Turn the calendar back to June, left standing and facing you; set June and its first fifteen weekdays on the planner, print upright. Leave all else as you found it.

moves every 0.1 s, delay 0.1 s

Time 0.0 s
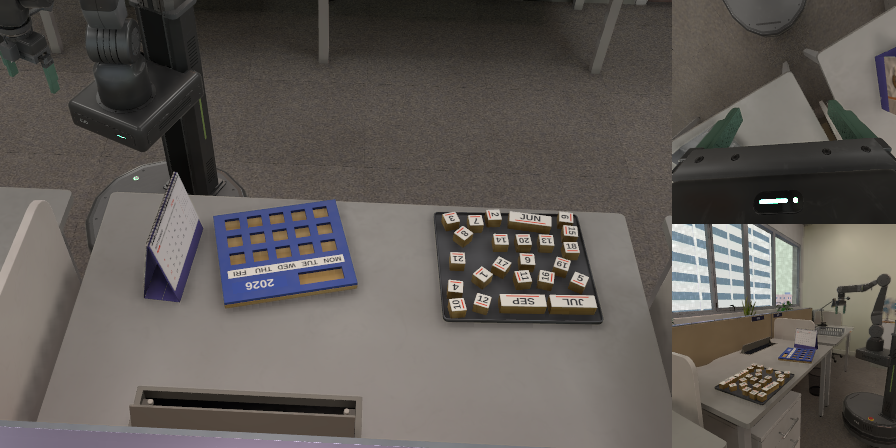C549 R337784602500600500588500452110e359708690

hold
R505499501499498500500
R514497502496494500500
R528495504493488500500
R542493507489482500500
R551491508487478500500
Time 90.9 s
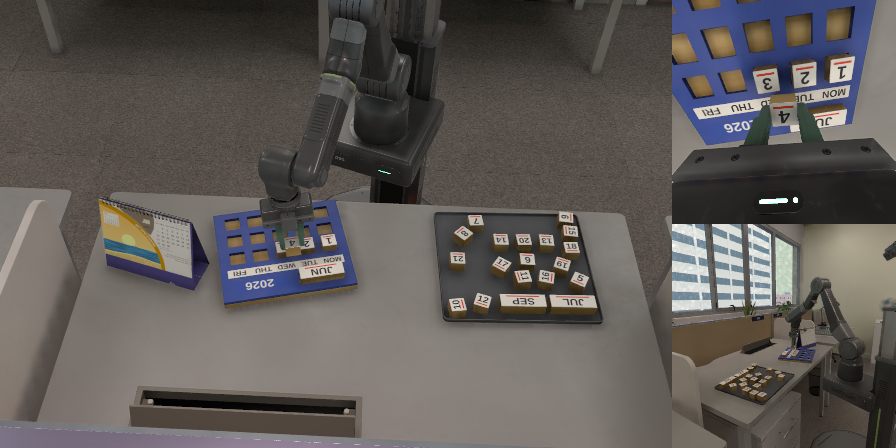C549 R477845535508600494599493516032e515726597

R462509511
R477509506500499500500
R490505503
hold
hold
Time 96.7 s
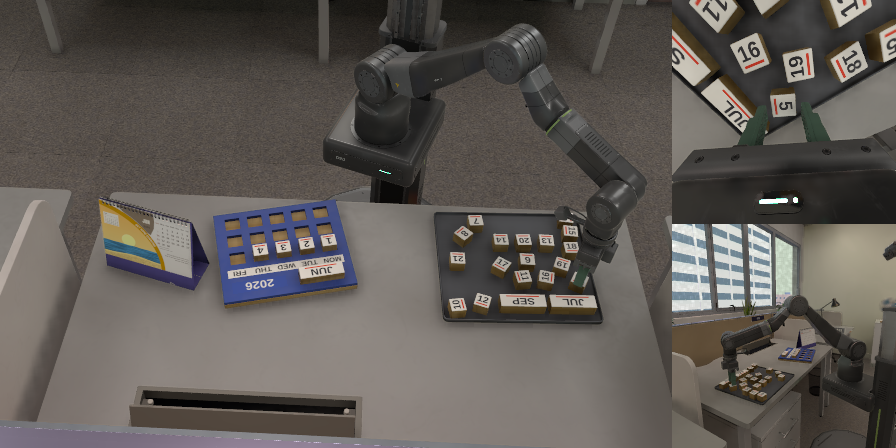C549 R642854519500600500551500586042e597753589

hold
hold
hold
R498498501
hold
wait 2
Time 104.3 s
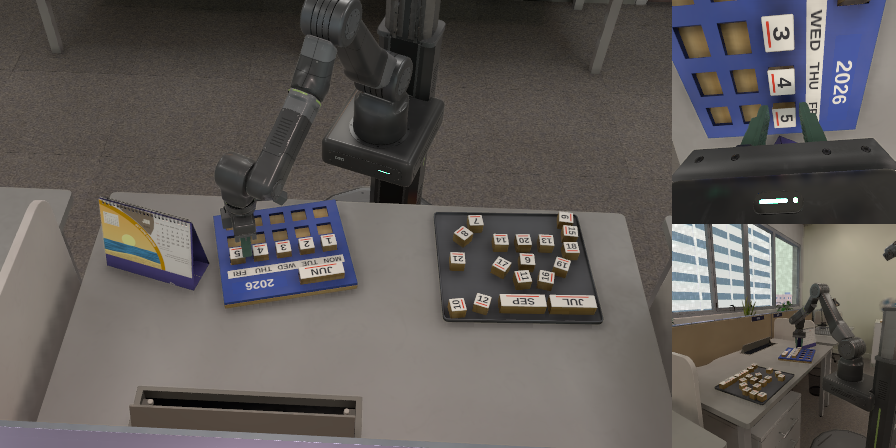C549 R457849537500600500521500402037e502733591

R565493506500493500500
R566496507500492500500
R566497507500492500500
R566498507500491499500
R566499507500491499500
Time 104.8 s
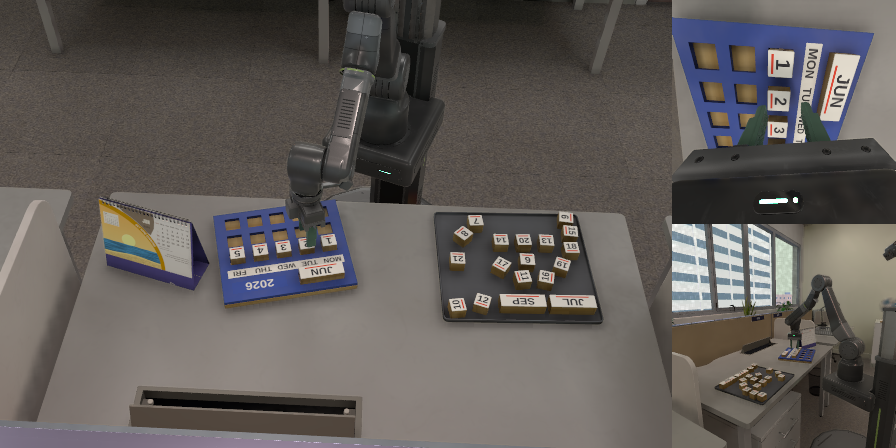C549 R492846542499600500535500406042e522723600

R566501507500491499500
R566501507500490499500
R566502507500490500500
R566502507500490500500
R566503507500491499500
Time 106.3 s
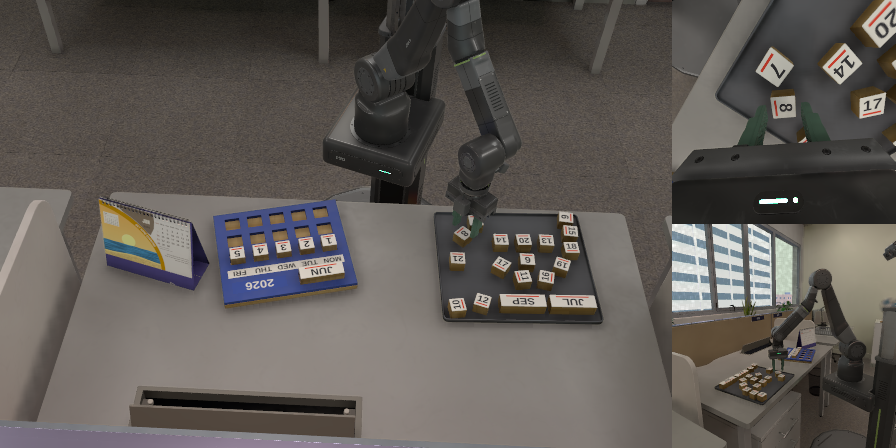C549 R581853554500600500569500427042e564722608

hold
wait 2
R498500500
R497500500
hold
hold
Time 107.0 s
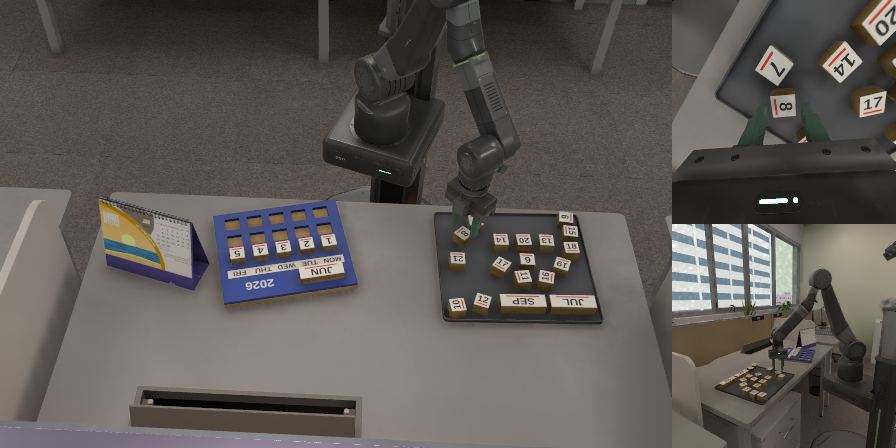C549 R580853553500600500569500427042e564722608

hold
R500507501
R500514502
R500512501
R499507501500500500460
R499502501500500500460
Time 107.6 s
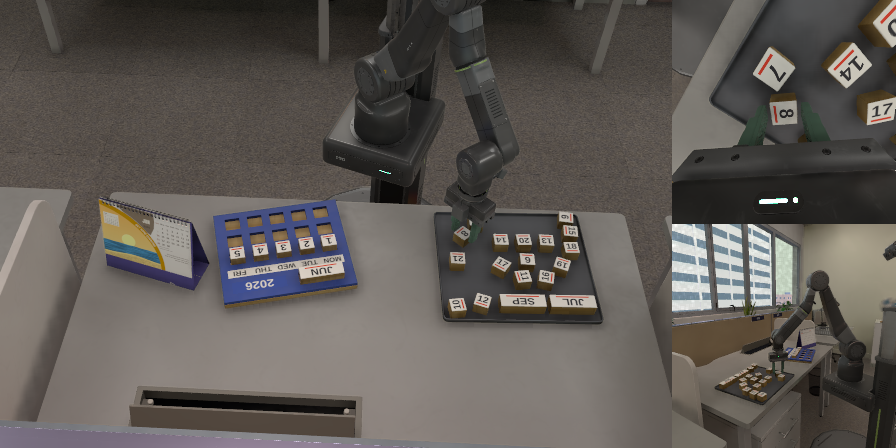C549 R580858554500600500569500427042e566724606

R499500500500500500460
hold
R499500501500500500490
R500500501500500500490
R500498501500500500490
R499490501
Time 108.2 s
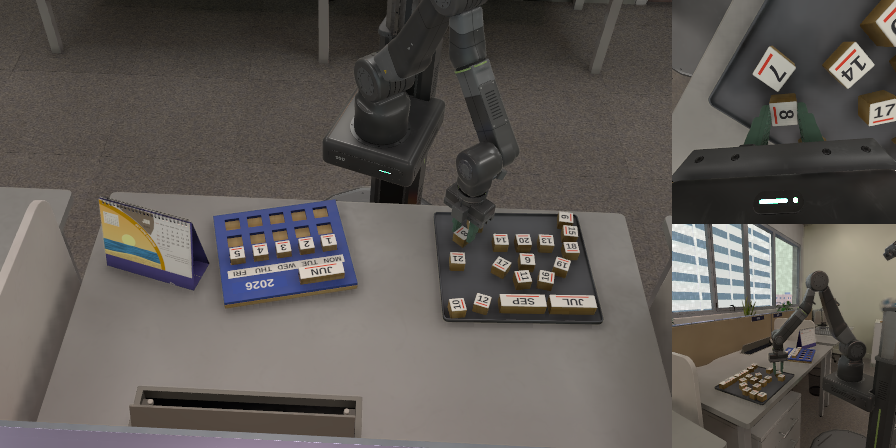C549 R580858554499600500569500427032e567724605

R497480501
R484472502499503500500
R469468503499506500500
R452475505499509500500
R440486507498511500500
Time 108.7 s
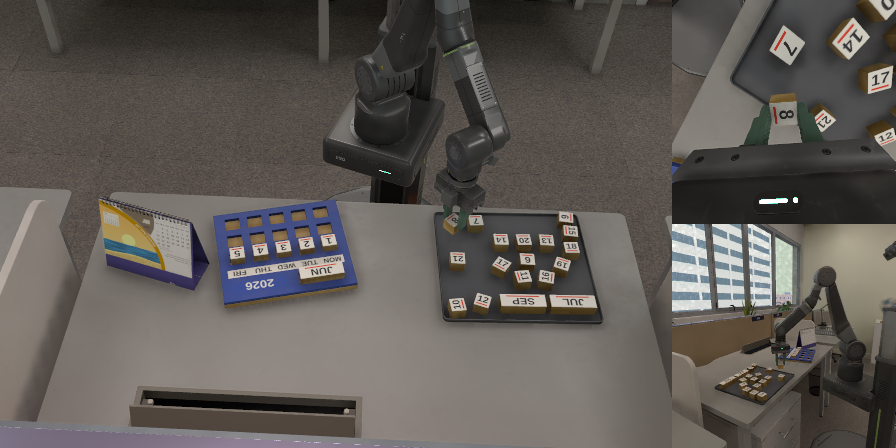C549 R571846554500600499564499423032e559718613

R435493507497513501500
R435495507497514502500
R434498506497515502500
R434501507498515502500
R434502507498514502500
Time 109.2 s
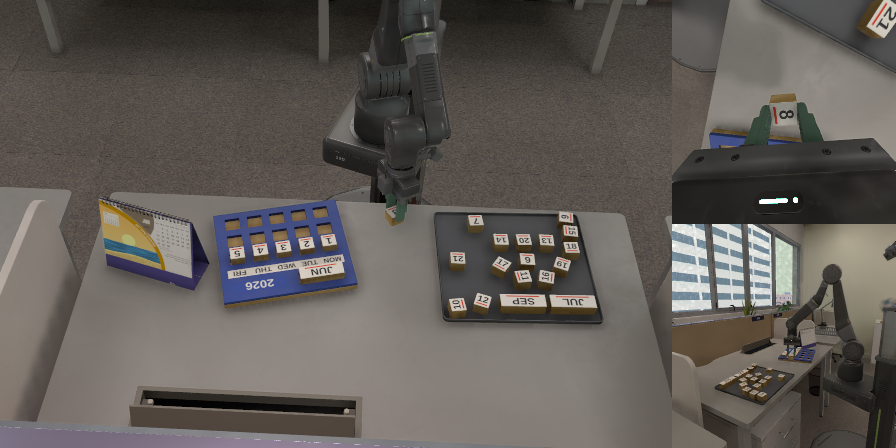C549 R535843556498600494542495409032e543714619

R434504507498513502500
R437507506498512502500
R444509505498510502500
R460511504499507502500
R476511503499504501500
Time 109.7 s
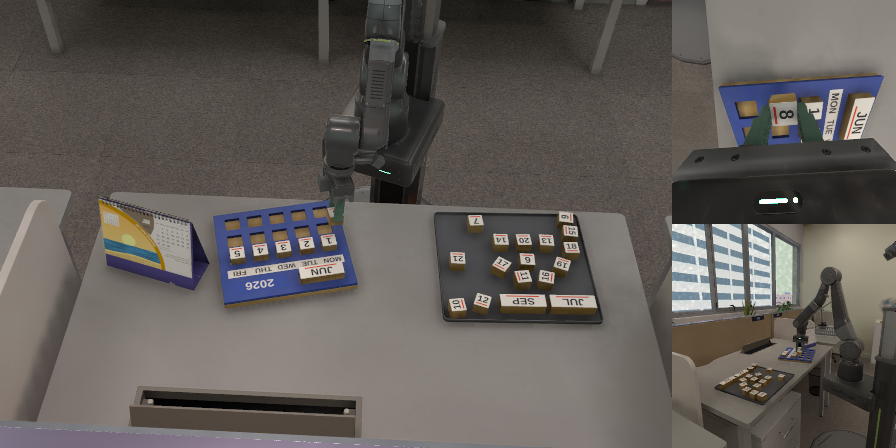C549 R503846558495600492522493403032e531715616

R489507501499502501500
hold
hold
hold
hold
hold
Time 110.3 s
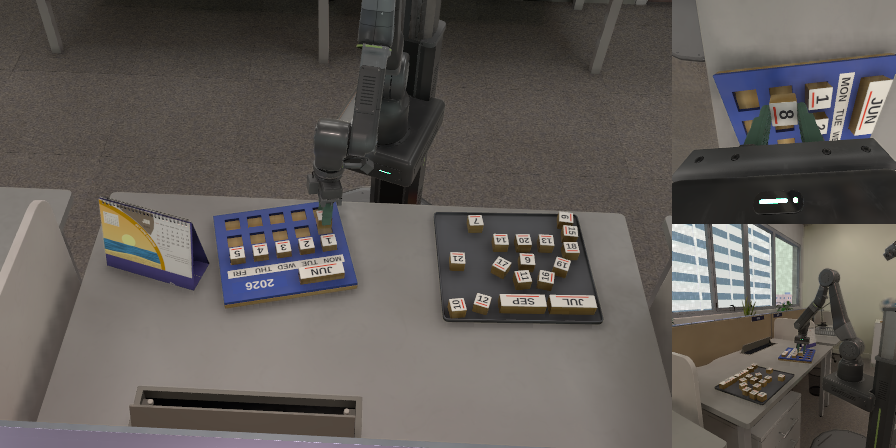C549 R498849559494599491519492402032e528716612

hold
R501500501
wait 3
R500506500
R501512501
R501511501
R501506501
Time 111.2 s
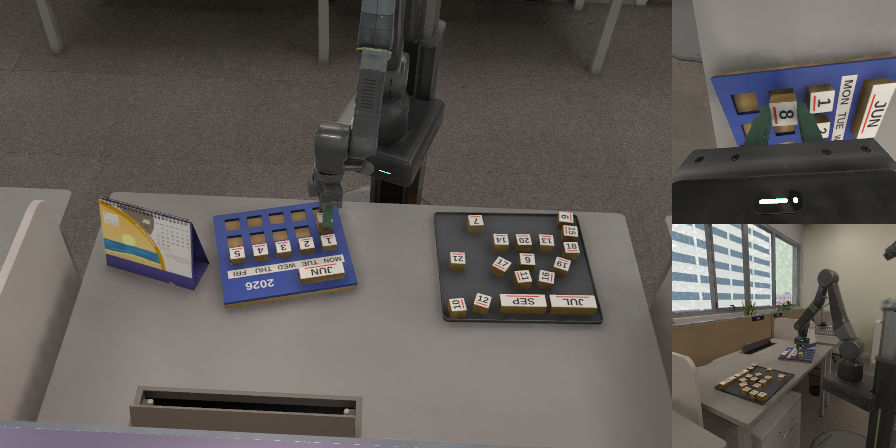C549 R499852559494599491519492402032e528717610

R502503503
R502502504501500499500
R501504502505500496500
R500507500509500493510
R501506500507500495505
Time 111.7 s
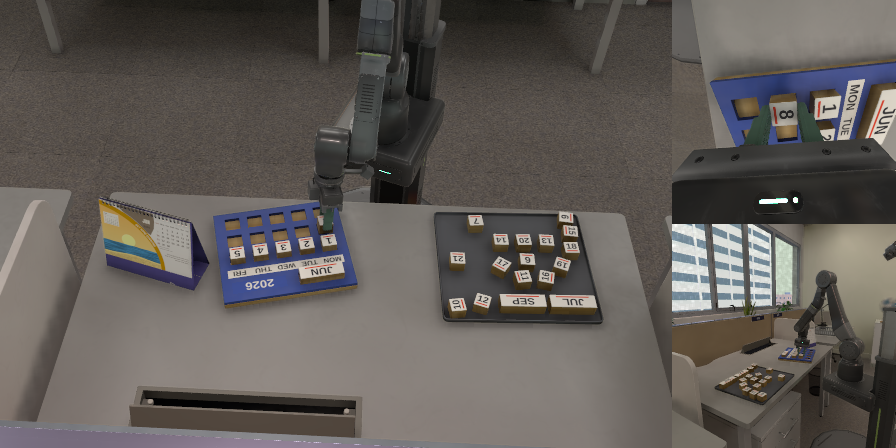C549 R499854559496600494519495402032e527718607

hold
hold
hold
hold
R500498501
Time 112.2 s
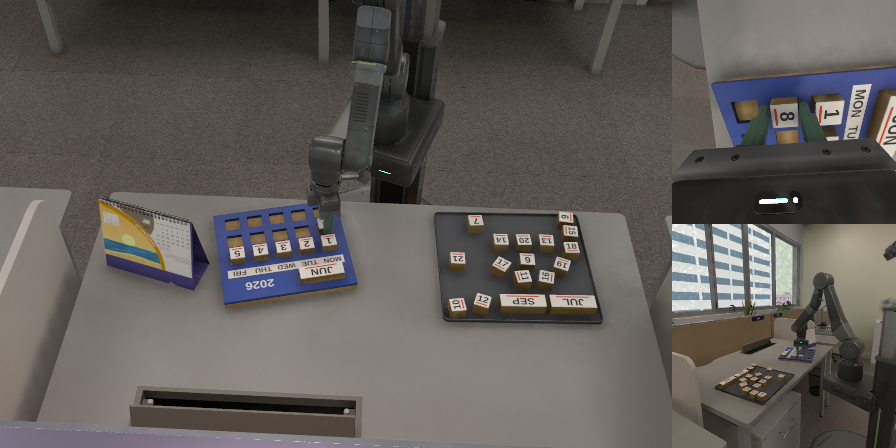C549 R499856559500600500519500402037e525720603

R500490501
R504482501500499500500
R524480501500496500500
R545483501500492500505
R559488501500489500500
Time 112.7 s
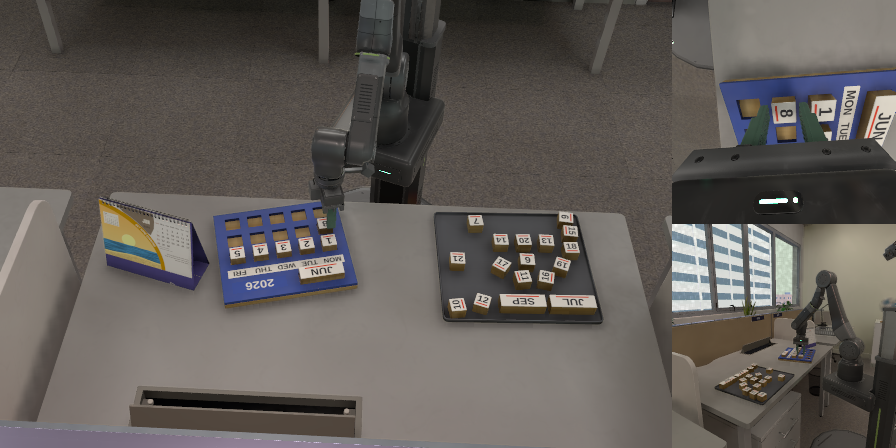C549 R506849559500600500523500403037e531716612

R564493502500487500500
R565495502500485500500
R566497502500484499500
R566499502500483499500
R566500502500483499500
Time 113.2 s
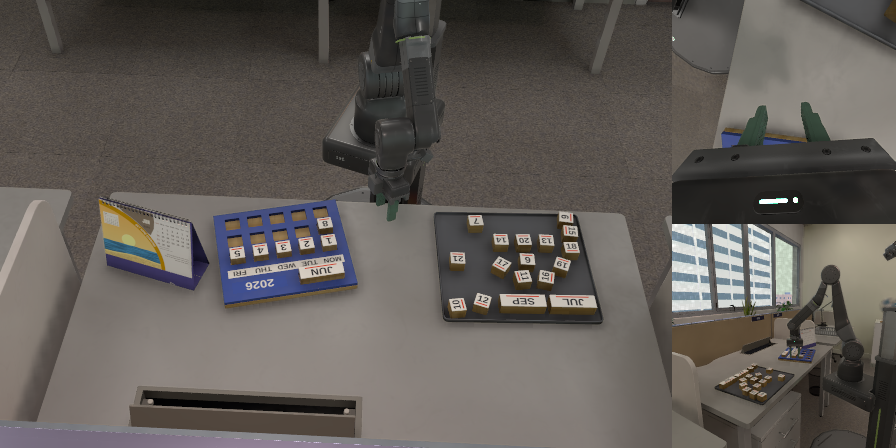C549 R541846561499600500548500412042e546714618

R566500501500482499500
R565500501500482499500
R565501501500482499500
R566502501500481499500
R566503501501481499500
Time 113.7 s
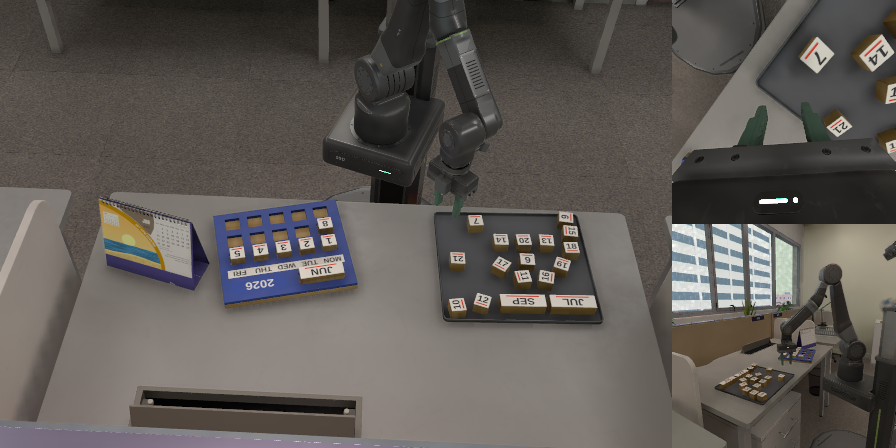C549 R574846563499600500572500431042e557715619

R566503501500482499500
R565504501500483499500
R565504501500483499500
R565505501500484499500
R565506501500485499500
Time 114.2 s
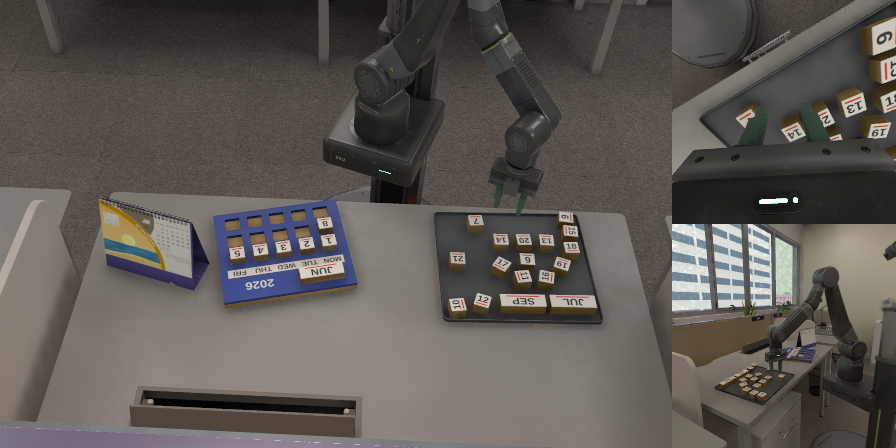C549 R610848564499600500591501459042e575722618

R562507501500487499500
R555508501500490499500
R540509501500493499500
R525508500500495499500
R511504500
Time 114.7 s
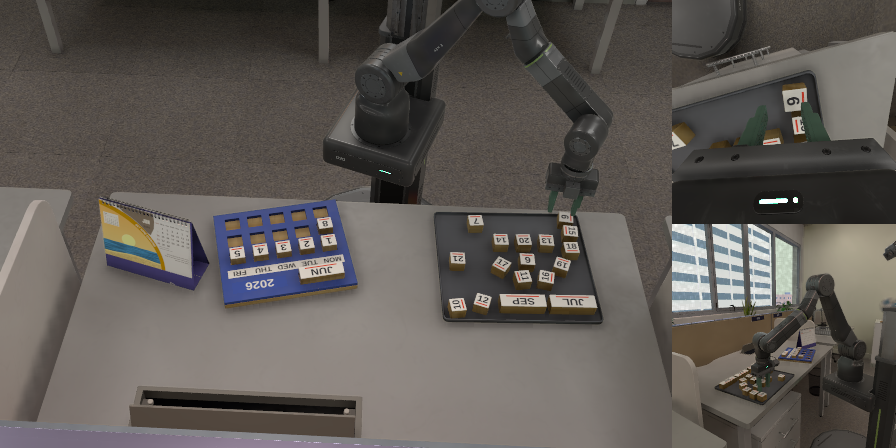C549 R642852566500600500598500481042e594733616

hold
R499500500
hold
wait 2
R498499500
hold
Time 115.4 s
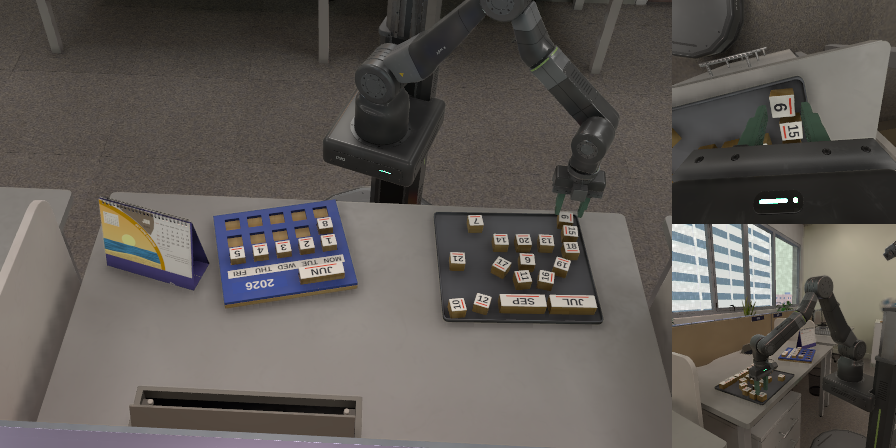C549 R644853566500600500598500482042e595733616

hold
hold
R498508501
R498515501
R499513500
R499507500500500500460
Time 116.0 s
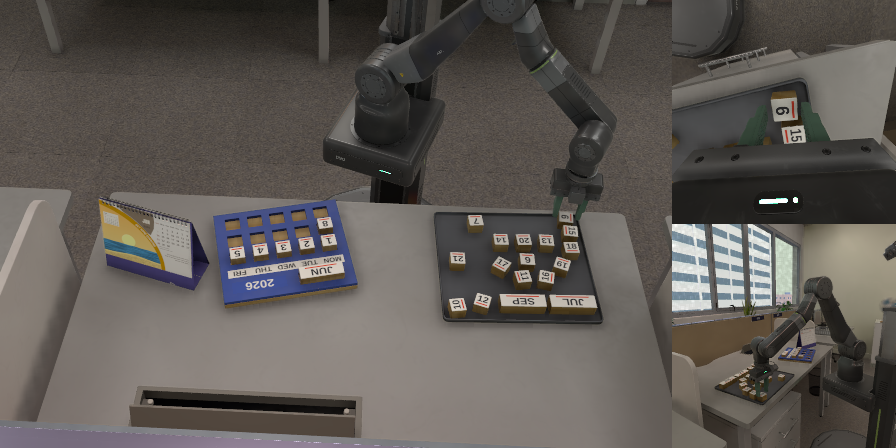C549 R643857566500600500598500482042e596734615

R499502500500500500460
R499500500500500500460
hold
hold
R500499500500500500490
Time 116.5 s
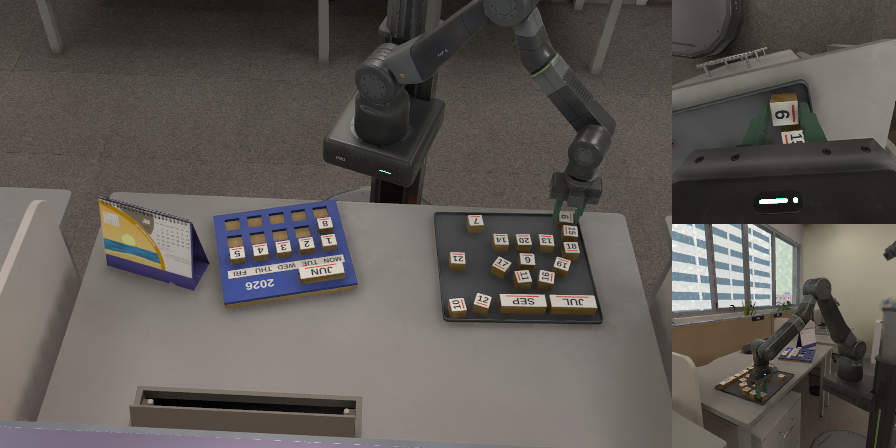C549 R643859566500600500598500482033e597735614

R500498500500500500490
R499490501500500500490
R496480501500499500500
R482473500500495500500
R464472499501491500500
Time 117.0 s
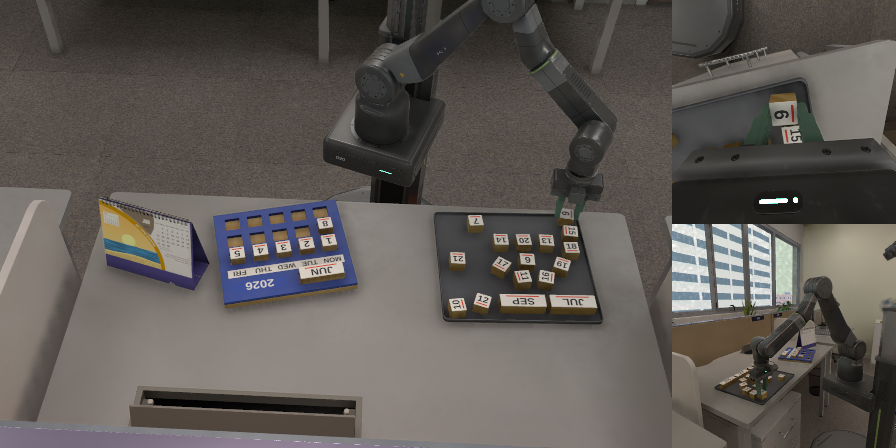C549 R642853566500600500599500484032e592731616

R448478499501486501500
R438487499501482501500
R434493499501479501500
R433495499501478502500
R433496499500476502500
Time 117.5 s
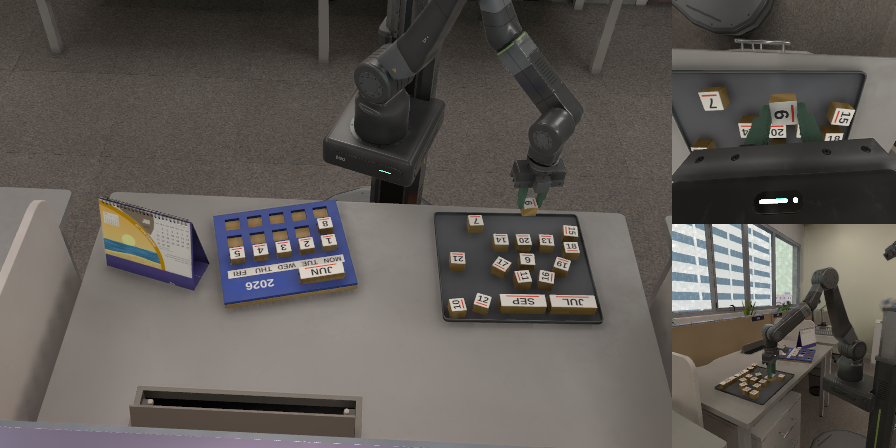C549 R615844565499600502599500511032e576722618

R432496499500475502500
R432497498500474502500
R433498498501473502500
R433499498500473502500
R432500498500473502500
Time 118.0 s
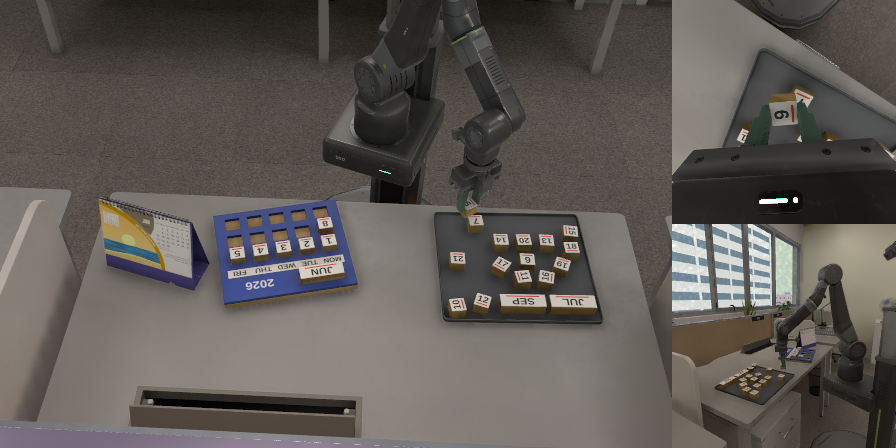C549 R578843562496600501583502556032e559716620

R432500499500472503500
R433500498499472503500
R433500498499473502500
R432501498499474502500
R432502497499475502500
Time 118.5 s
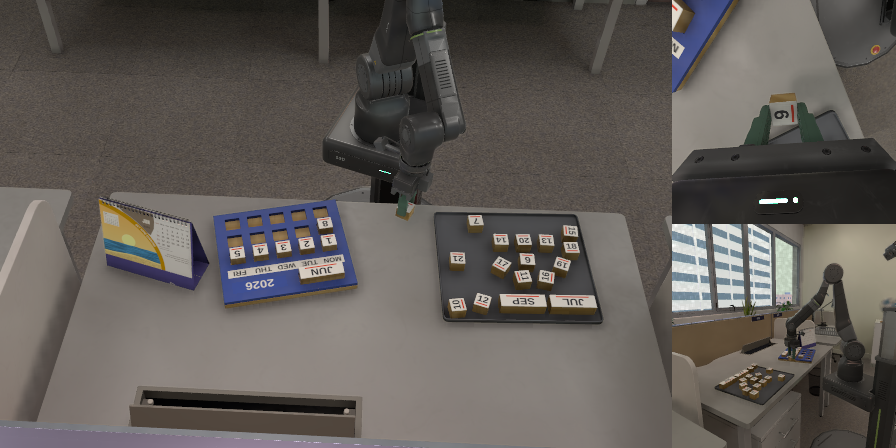C549 R538843560494600498539504592032e542713620

R433503497499475502500
R433504497499477502500
R434504498499479502500
R436505498499481502500
R442507498499484502500
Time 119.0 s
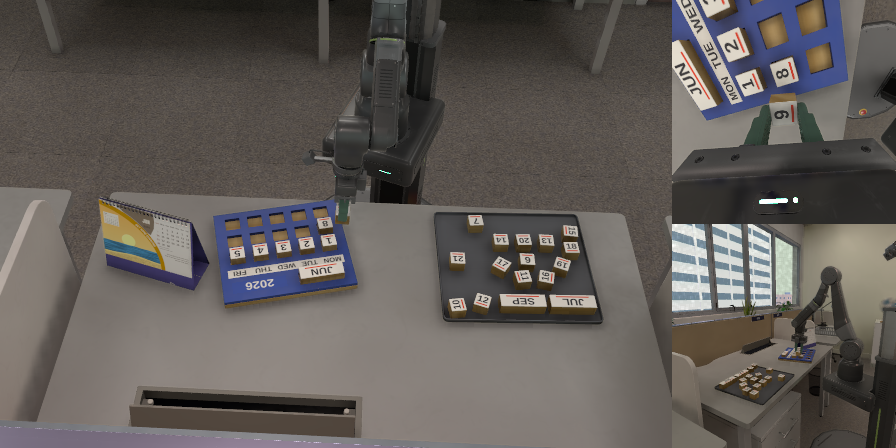C549 R505845558494600494500506600032e531715615

R457509498499489502500
R473509499499493501500
R488505500
hold
R500499500500500501500
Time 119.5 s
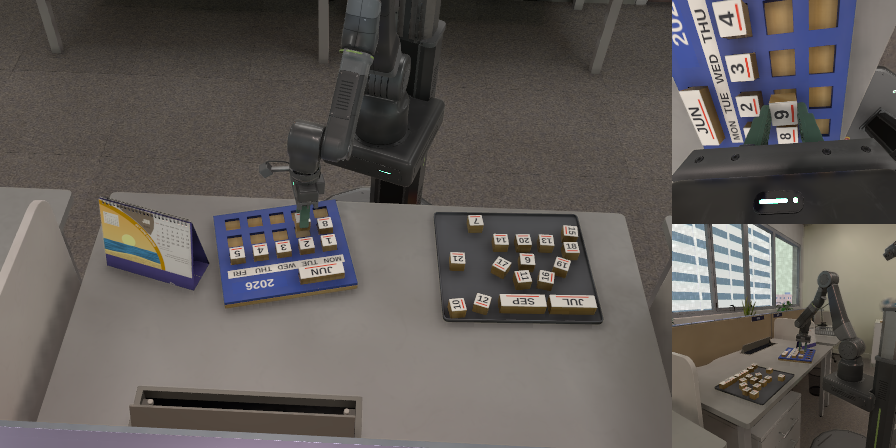C549 R485849556494599491481508598032e521718609

hold
R501500500
R501501500
R500507500
R499512500
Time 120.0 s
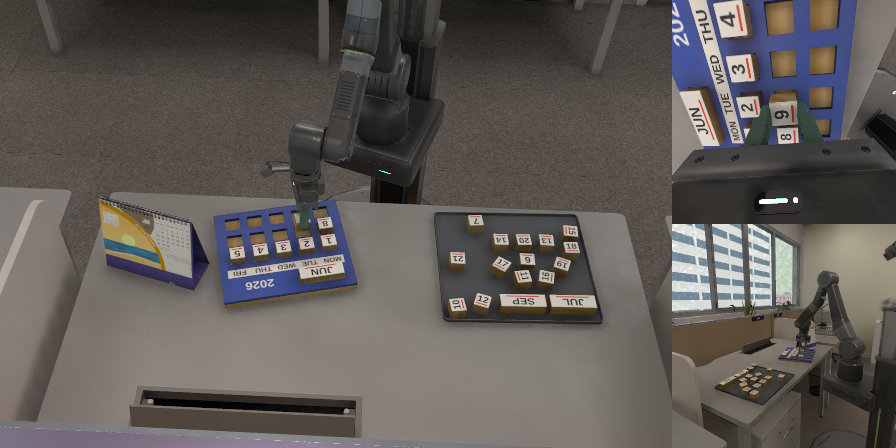C549 R485849556494599491481507598032e522718609

R499511500
R500506501
R502503503
R503501504501500499500
R502504503505500496500
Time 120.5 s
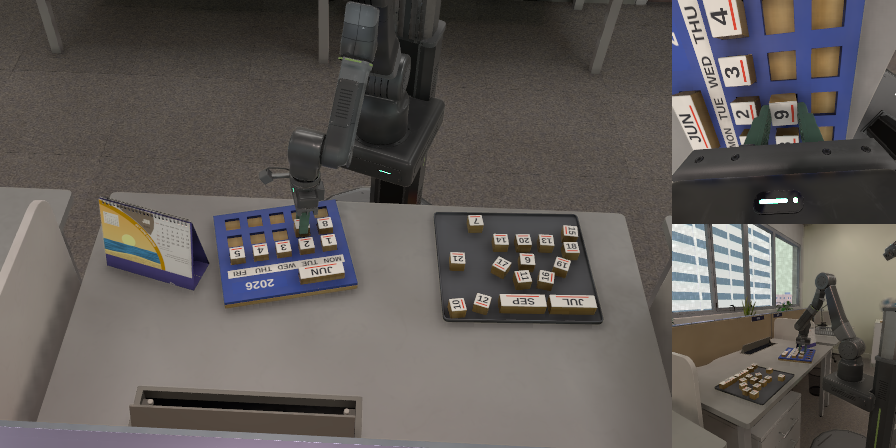C549 R485854556493599491481508598032e520720605

R500507500508500494510
R500506500506500495505
hold
R500500501
hold
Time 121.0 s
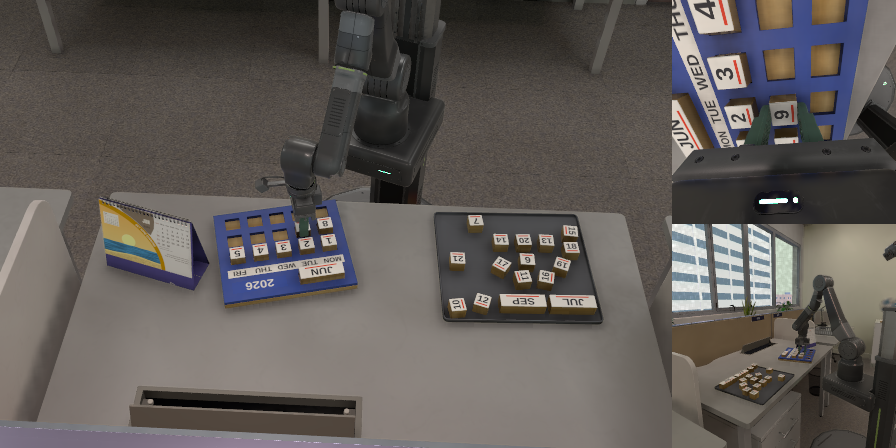C549 R485856557500600500481500598036e518723601

hold
R500498500
R501490500500501500500
R504481498500503500503
R520479488500509500500
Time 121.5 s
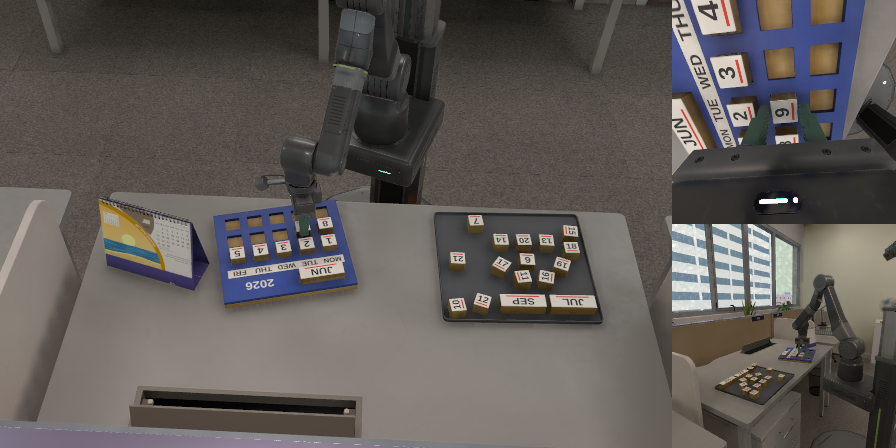C549 R486853556500600500482500598037e518722602

R537481476500517500500
R548487467500524500500
R553493464500528500500
R554497463500531500500
R554499464500533500500
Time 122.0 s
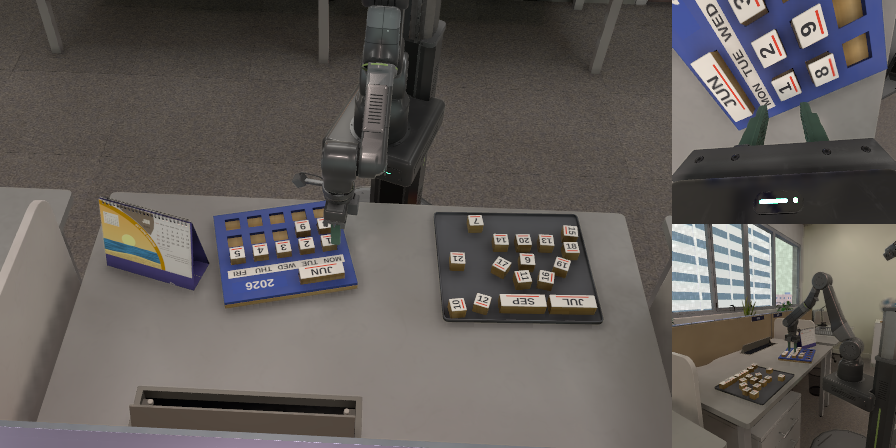C549 R512846539499600500529500596040e532721601

R554501464500535499500
R554502463500536499500
R554503463499536500500
R554504464499535500500
R554505464500533499500
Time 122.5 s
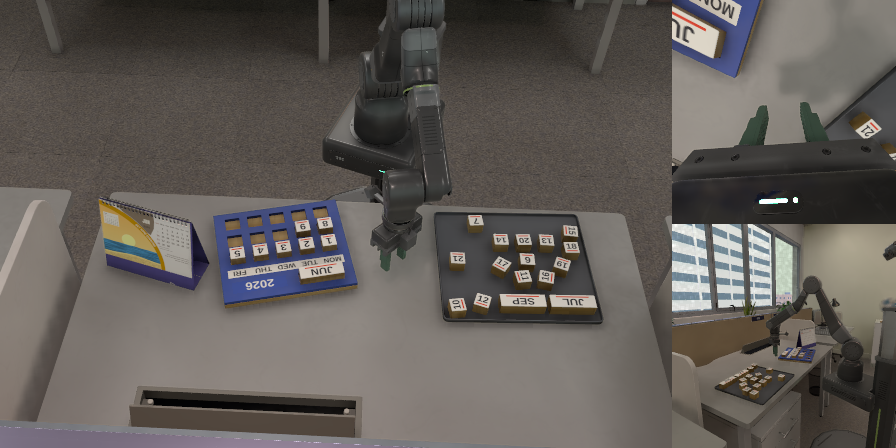C549 R539847522499600500578501563040e544726592

R553506464499531499500
R550508466499528499500
R545509469500523499500
R533509478500516500500
R520509487499509500500
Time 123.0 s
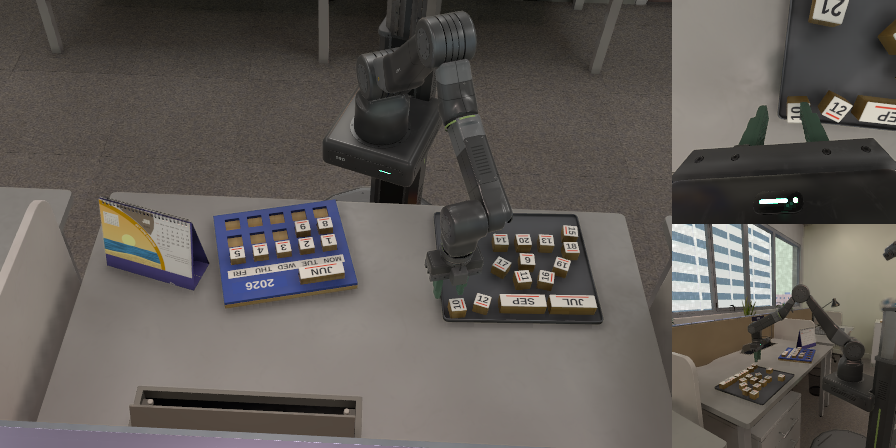C549 R567851504500600501599500516040e559739580

R508505495499504499500
hold
hold
hold
hold
hold
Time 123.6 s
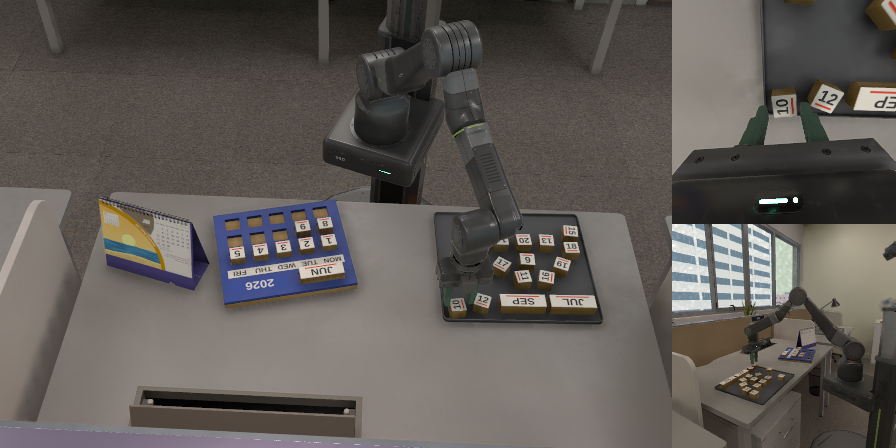C549 R571854502500600500599500510040e562742578

hold
R500498502
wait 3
R500507502
R501514502
R500513501
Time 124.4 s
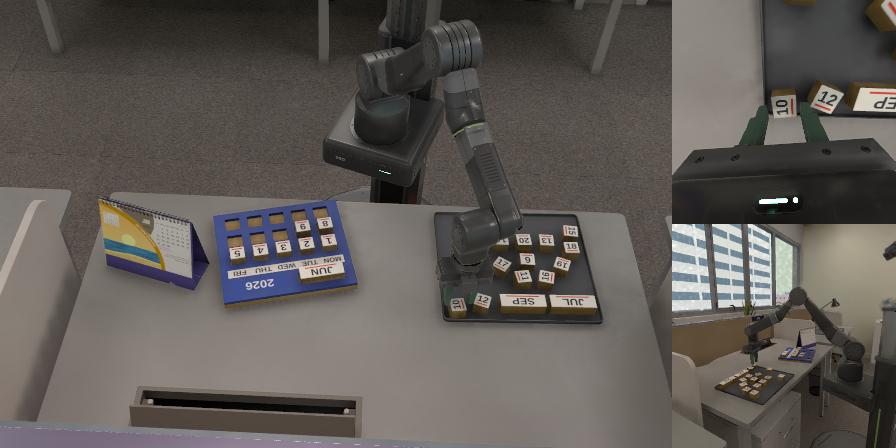C549 R571855502500600500599500510040e562743577

R500506501499500500460
hold
R500500501500500500500
hold
hold
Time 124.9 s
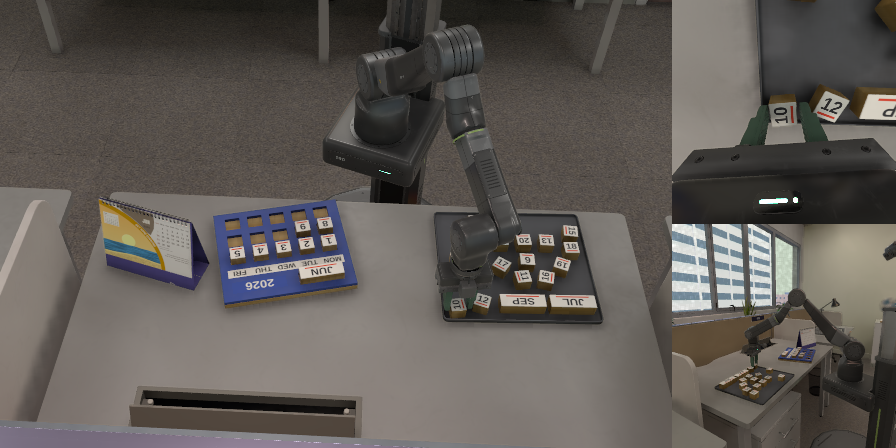C549 R571859502500600500599500510033e562744576

hold
R499498501
R499490501
R497480503500499500500
R486472509500494500500
R471469517499489499500
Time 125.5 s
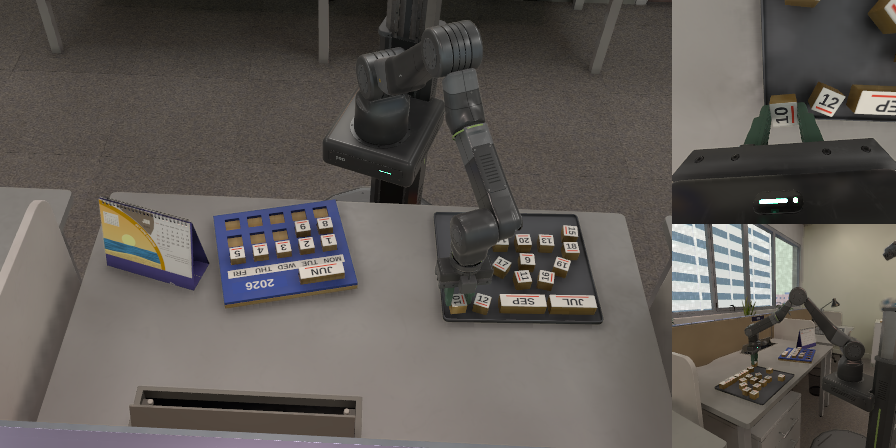C549 R570853503500600500599500512032e562742578

R456475525499483499500
R447485531499477499500
R444492532500474499500
R444494533500472499500
R444496533500469499500
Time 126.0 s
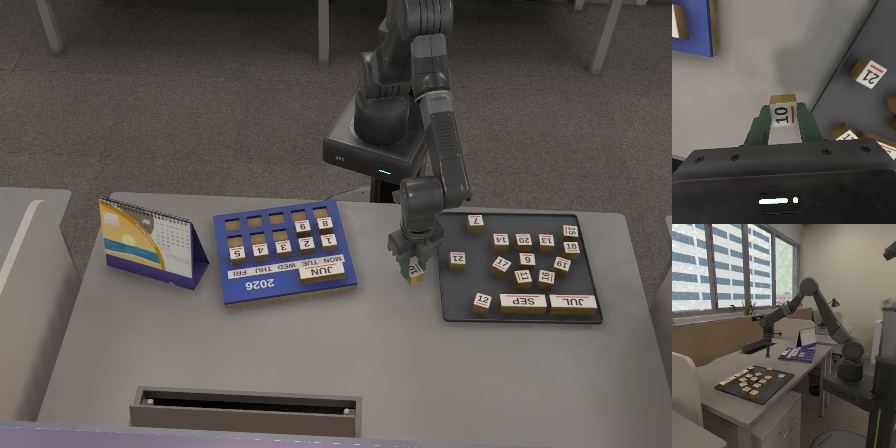C549 R543844516503600499587498550032e548729589

R443497534500468498500
R442498534500468498500
R443499534500468498500
R444500533501468499500
R443501533501468499500
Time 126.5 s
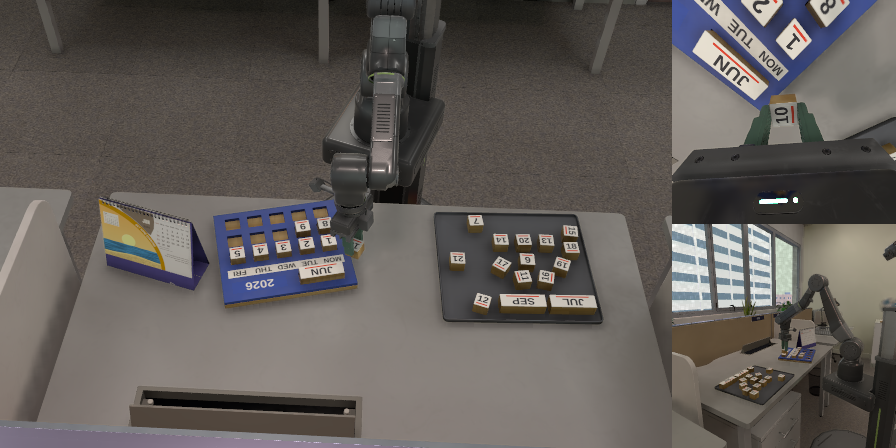C549 R512843533507600502543495590032e532723597

R443503534501470499500
R443504533501472499500
R446506531501475500500
R451508529501480500500
R465509521501486500500
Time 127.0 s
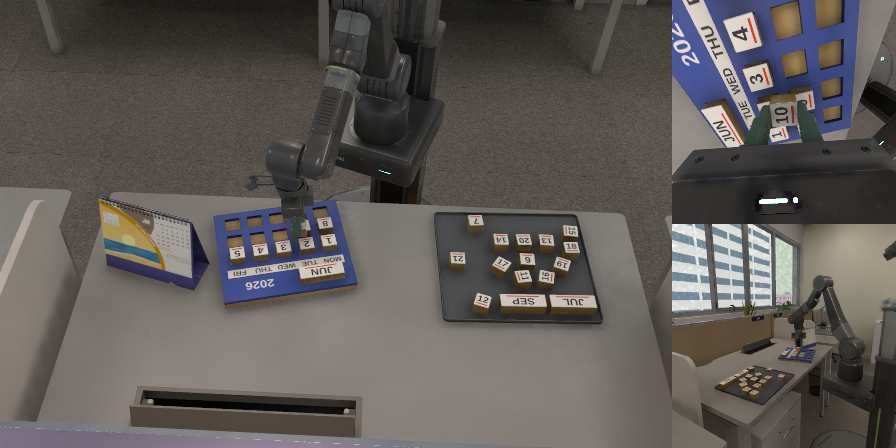C549 R480845550507599507492493599032e517723601

R479509512501491500500
R491505506
R498501502
hold
hold
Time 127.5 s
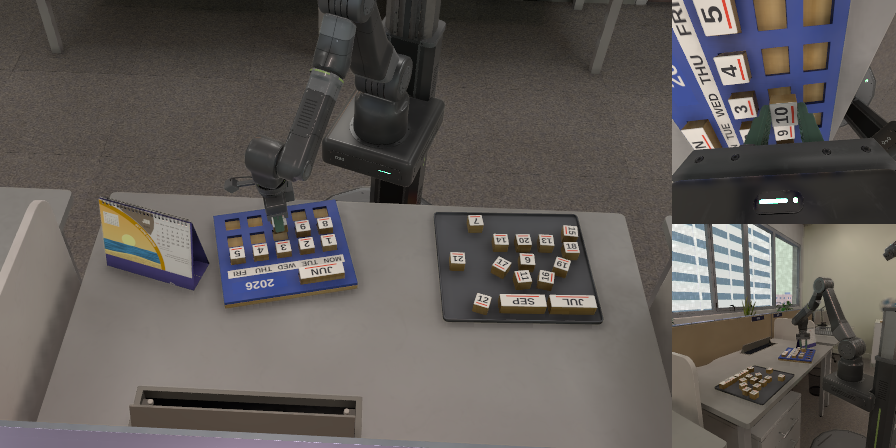C549 R472849554506599509481492598032e510725600

hold
hold
R501500500
R502500500
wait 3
R500506500
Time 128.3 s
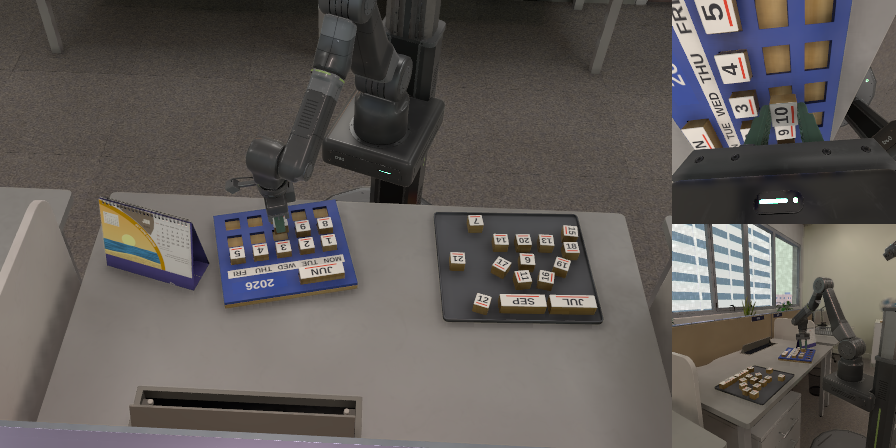C549 R472849554506599509481492598032e511725599

R500512500
R500511500
R500506501
R499503500
R498502498499500501500
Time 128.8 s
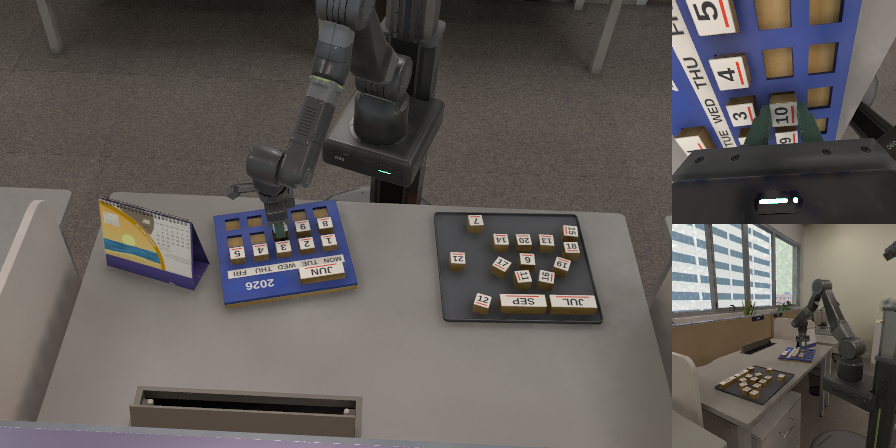C549 R472853554506599509481492598032e509727597

R500504499495500504500
R502506502491500506510
R502504501493500505505
hold
hold
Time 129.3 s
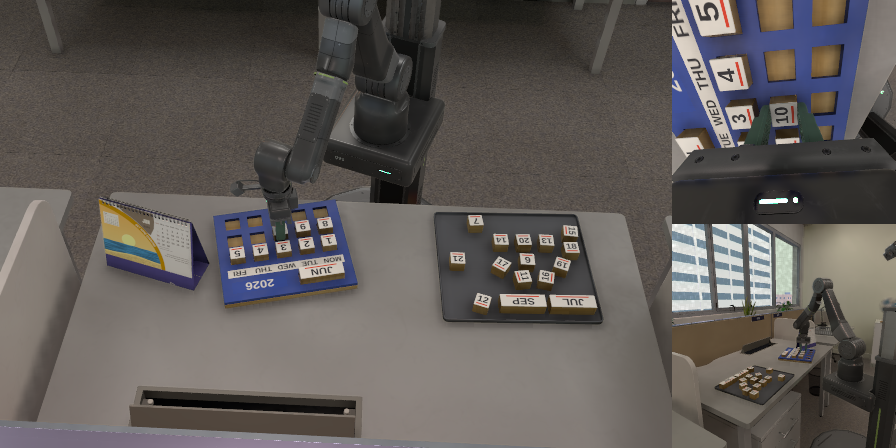C549 R472856553500600500481500598039e511726598

hold
hold
R500498502
R500490501
R505482500
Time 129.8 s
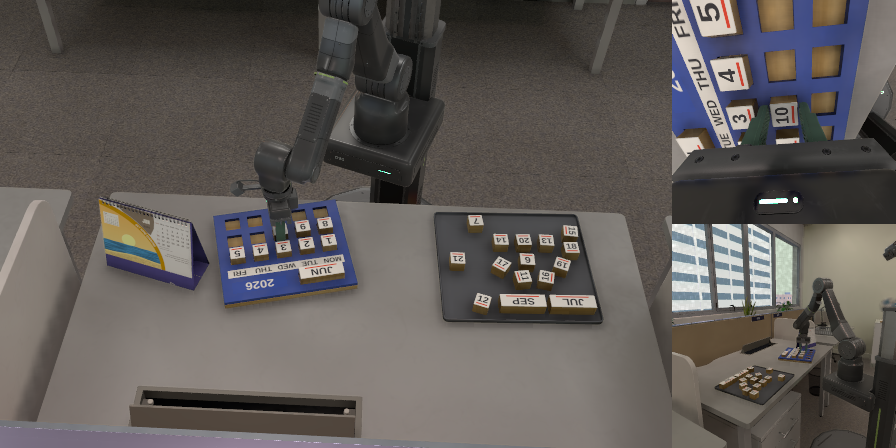C549 R472855554500600500481500598037e511726599

R523480495
R543483489500501500503
R556488485
R561493485500501500500
R562496484
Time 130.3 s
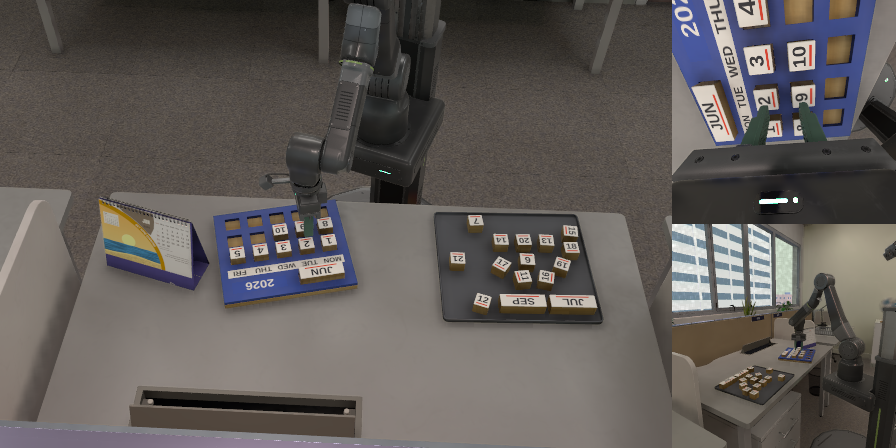C549 R492847549499600500482500598037e521721604

R562497484500501500500
R562498484
R563499484500501499500
R563500484500502499500
R562501484
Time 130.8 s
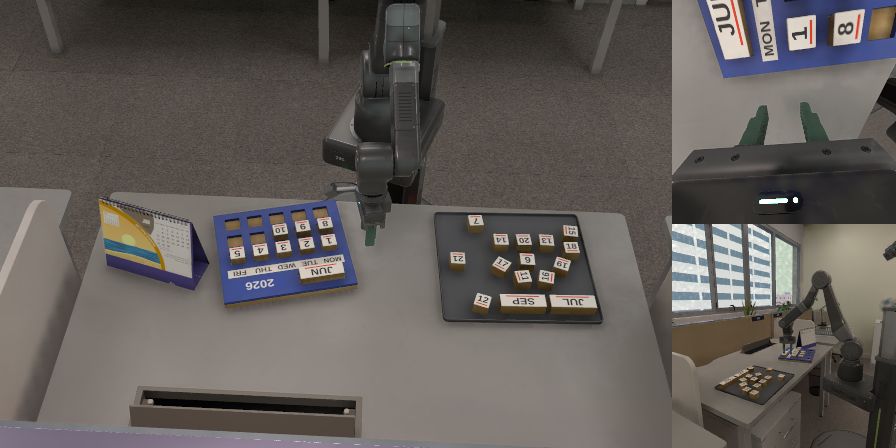C549 R526846541499600500484500599040e537720604

R562502484499501499500
R562502483499501499500
R562503483500502499500
R562503483
R562504484500501499500
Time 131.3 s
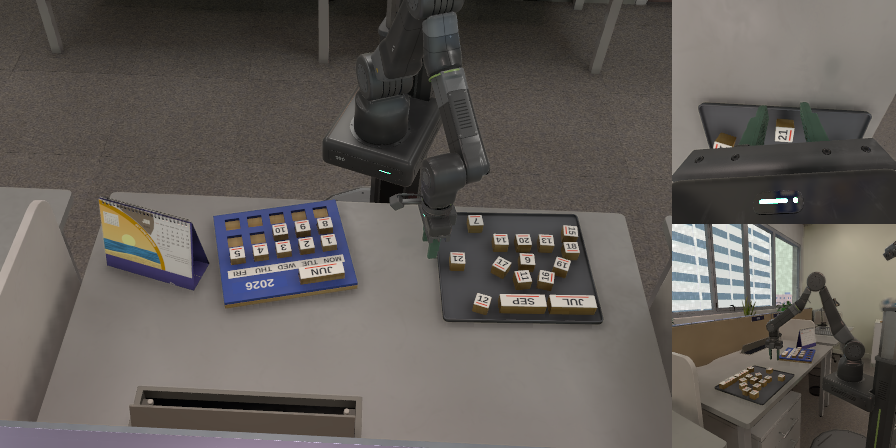C549 R561847533499600500487500599040e553723600

R562504484
R562505484500501499500
R561505484
R557506485499501500500
R552508487499501500500
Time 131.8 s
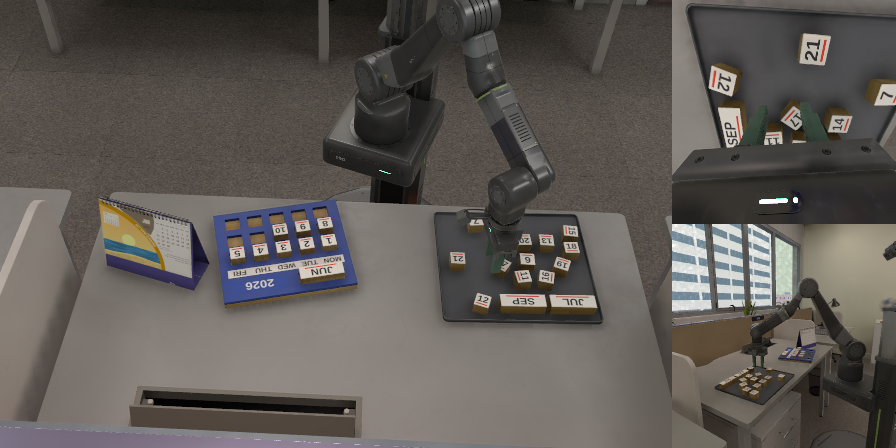C549 R595850525499600500489499599040e571732594

R538508491
R523507494
R509504498
R502501500
hold
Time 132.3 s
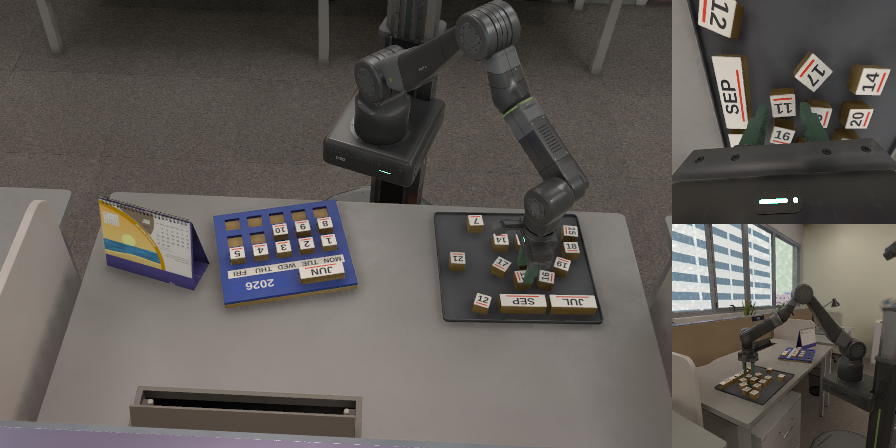C549 R610854521499600500490500599040e581740590

hold
hold
hold
R498499501
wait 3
R499507501500501500500
